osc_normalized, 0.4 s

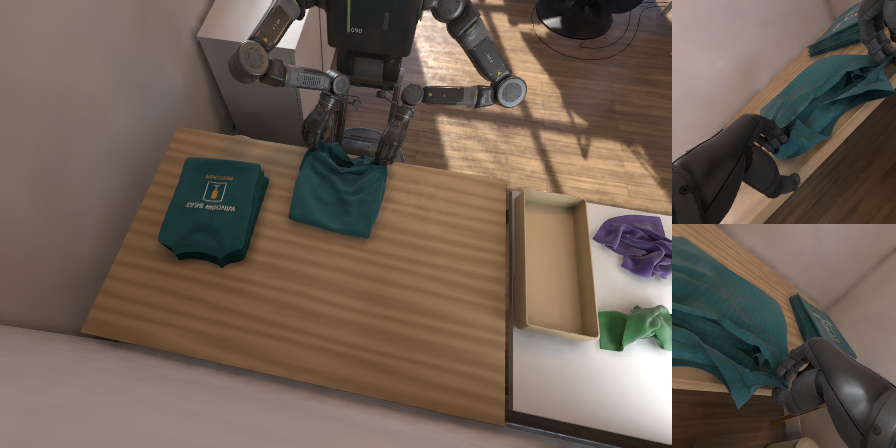R 338 -125 35, 19 -8 -98, 91 -37 21, 17, tips 15 30 124, 21 62 125, 4 62 125, -13 57 122, -28 59 109. L 342 114 36, 29 -9 -95, -91 27 -31, 50, tips 15 -14 124, 21 -79 125, 4 -79 125, -12 -80 122, -28 -81 109. Base. Camera 1080 109 1070, -39 -9 -92, -20 98 -1

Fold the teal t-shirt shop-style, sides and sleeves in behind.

[-0.053, 0.001, 0.016, 0.026, 0.040, 0.002, 0.63, 0.000, 0.000, 0.000, 0.000, 0.000, 0.000, 0.000, 0.000, 0.000, 0.000, 0.000, 0.000, 0.000, -0.006, 0.000, -0.062, -0.002, 0.010, 0.025, 0.042, -0.002, -0.04, 0.000, 0.000, 0.000, 0.000, 0.000, 0.000, 0.000, 0.000, 0.000, 0.000, 0.000, 0.000, 0.000, 0.000, 0.000, 0.000, 0.000, 0.000]
